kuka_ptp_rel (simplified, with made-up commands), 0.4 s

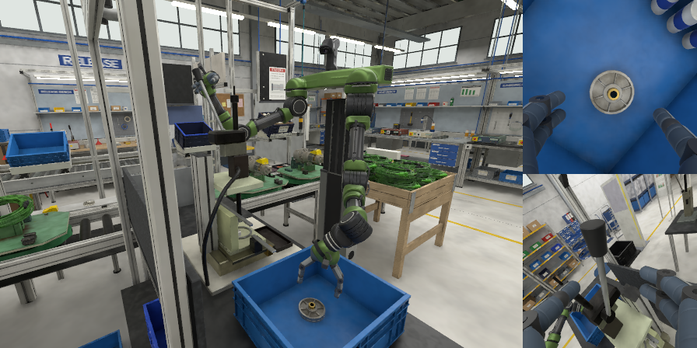R joints 17 62 90 105 -96 92, 689 -161 1660, 57 77 -29, 66 -64 -39, 70, tips 0 -44 145, 12 43 147, -12 43 147. L joints 36 28 63 47 -84 84, 610 489 996, 19 -1 -98, 57 -81 12, 103, tips 0 61 146, 12 -60 146, -12 -60 146. Torso joints 816. Camera 1142 943 1564, -55 -79 -27, -82 57 -1

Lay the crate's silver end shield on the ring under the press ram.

R: GRIP(70.0)
L: PTP_REL {A1 0.29, A2 -0.94, A3 2.12, A4 -1.30, A5 -5.86, A6 -14.40}
L: GRIP(103.7)
